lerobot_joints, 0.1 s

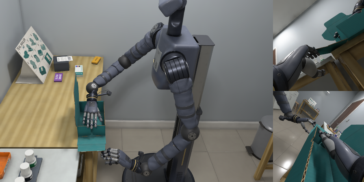R joints 37 22 -65 79 96 -43 -68, 454 58 817, 0 36 -93, -1 93 36, 30, tips 56 104 74, 26 145 96, 4 153 101, -16 146 96, -40 123 85. L joints -22 11 2 67 -1 66 13, 388 282 781, 95 -13 -28, -28 4 -96, 57, tips 15 -11 124, 21 -83 126, 4 -83 125, -13 -84 122, -28 -85 109. Torso joints 772. Base. Camera 396 1326 1880, -11 -83 -54, -99 9 7
{"right_j1.pos": 36.8, "right_j2.pos": 22.1, "right_j3.pos": -65.4, "right_j4.pos": 79.0, "right_j5.pos": 95.6, "right_j6.pos": -43.5, "right_j7.pos": -68.2, "right_grip.pos": 31, "right_thumb_x.pos": 55.5, "right_thumb_y.pos": 103.8, "right_thumb_z.pos": 74.5, "right_index_x.pos": 25.5, "right_index_y.pos": 144.7, "right_index_z.pos": 95.6, "right_middle_x.pos": 4.3, "right_middle_y.pos": 153.2, "right_middle_z.pos": 101.5, "right_ring_x.pos": -15.6, "right_ring_y.pos": 146.1, "right_ring_z.pos": 96.2, "right_little_x.pos": -39.7, "right_little_y.pos": 122.7, "right_little_z.pos": 85.1, "left_j1.pos": -21.7, "left_j2.pos": 11.4, "left_j3.pos": 1.8, "left_j4.pos": 66.9, "left_j5.pos": -0.8, "left_j6.pos": 66.2, "left_j7.pos": 12.8, "left_grip.pos": 59, "left_thumb_x.pos": 15.0, "left_thumb_y.pos": -10.8, "left_thumb_z.pos": 124.4, "left_index_x.pos": 20.8, "left_index_y.pos": -82.7, "left_index_z.pos": 125.6, "left_middle_x.pos": 4.3, "left_middle_y.pos": -82.5, "left_middle_z.pos": 125.3, "left_ring_x.pos": -12.6, "left_ring_y.pos": -83.8, "left_ring_z.pos": 121.6, "left_little_x.pos": -27.7, "left_little_y.pos": -85.2, "left_little_z.pos": 109.3, "t1.pos": 771.9, "forward.pos": 0.0, "left.pos": 0.0, "turn_left.pos": 0.0}

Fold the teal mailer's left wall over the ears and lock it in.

{"right_j1.pos": 37.3, "right_j2.pos": 21.9, "right_j3.pos": -66.0, "right_j4.pos": 78.5, "right_j5.pos": 94.7, "right_j6.pos": -43.7, "right_j7.pos": -67.0, "right_grip.pos": 28, "right_thumb_x.pos": 55.6, "right_thumb_y.pos": 103.8, "right_thumb_z.pos": 74.5, "right_index_x.pos": 29.5, "right_index_y.pos": 140.8, "right_index_z.pos": 99.5, "right_middle_x.pos": 4.4, "right_middle_y.pos": 153.2, "right_middle_z.pos": 101.5, "right_ring_x.pos": -20.9, "right_ring_y.pos": 140.8, "right_ring_z.pos": 101.6, "right_little_x.pos": -39.7, "right_little_y.pos": 122.8, "right_little_z.pos": 85.1, "left_j1.pos": -28.3, "left_j2.pos": 13.9, "left_j3.pos": 0.4, "left_j4.pos": 82.3, "left_j5.pos": 1.9, "left_j6.pos": 54.9, "left_j7.pos": 11.5, "left_grip.pos": 60, "left_thumb_x.pos": 14.6, "left_thumb_y.pos": -10.3, "left_thumb_z.pos": 124.1, "left_index_x.pos": 20.8, "left_index_y.pos": -82.2, "left_index_z.pos": 125.5, "left_middle_x.pos": 4.2, "left_middle_y.pos": -82.6, "left_middle_z.pos": 125.3, "left_ring_x.pos": -12.7, "left_ring_y.pos": -83.6, "left_ring_z.pos": 121.6, "left_little_x.pos": -27.7, "left_little_y.pos": -85.2, "left_little_z.pos": 109.3, "t1.pos": 771.4, "forward.pos": 0.0, "left.pos": 0.0, "turn_left.pos": 0.0}
